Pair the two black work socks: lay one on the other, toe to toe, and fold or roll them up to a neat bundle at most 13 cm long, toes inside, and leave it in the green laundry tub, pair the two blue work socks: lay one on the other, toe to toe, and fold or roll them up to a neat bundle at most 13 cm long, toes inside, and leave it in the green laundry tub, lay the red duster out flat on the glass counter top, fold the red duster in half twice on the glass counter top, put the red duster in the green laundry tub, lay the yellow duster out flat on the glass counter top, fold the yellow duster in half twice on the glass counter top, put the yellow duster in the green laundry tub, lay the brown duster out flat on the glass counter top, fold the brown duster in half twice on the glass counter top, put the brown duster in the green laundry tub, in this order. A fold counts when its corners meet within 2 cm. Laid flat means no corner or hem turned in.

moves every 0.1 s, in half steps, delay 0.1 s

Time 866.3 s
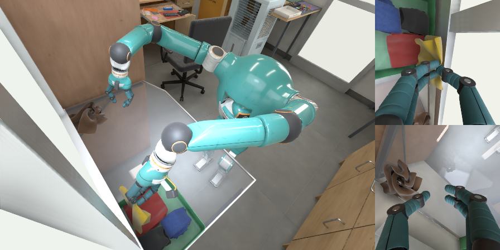C551 R440649397484598493598515490029t500477645i512522647m488522646e471603471 L480632286459584465435446446000t500506645i512495647m488495648e576588325

hold
L500500500
hold
hold
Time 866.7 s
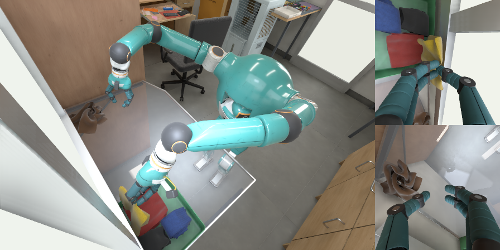C551 R440649397484598493598515490029t500477645i512522647m488522646e471603471 L480632286459584465435446446000t500506645i512495647m488495648e576588325

hold
hold
hold
hold
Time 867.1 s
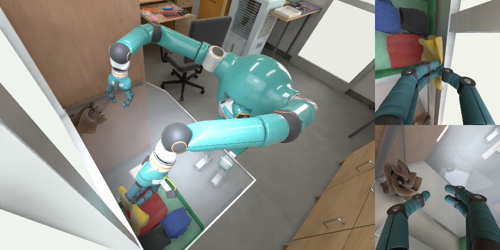C551 R440649397484598493598515490029t500477645i512522647m488522646e471603471 L480632286459584465435446446000t500506645i512495647m488495648e576588325

hold
hold
hold
hold
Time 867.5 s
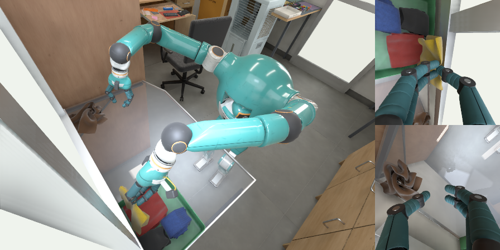C551 R440649397484598493598515490029t500477645i512522647m488522646e471603471 L480632286459584465435446446000t500506645i512495647m488495648e576588325

hold
hold
hold
hold
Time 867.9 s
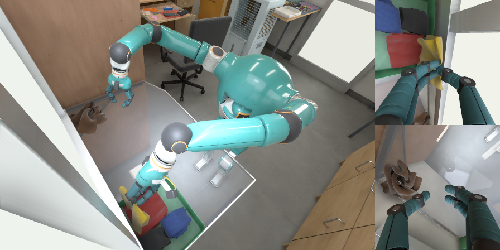C551 R440649397484598493598515490029t500477645i512522647m488522646e471603471 L480632286459584465435446446000t500506645i512495647m488495648e576588325

hold
hold
hold
hold
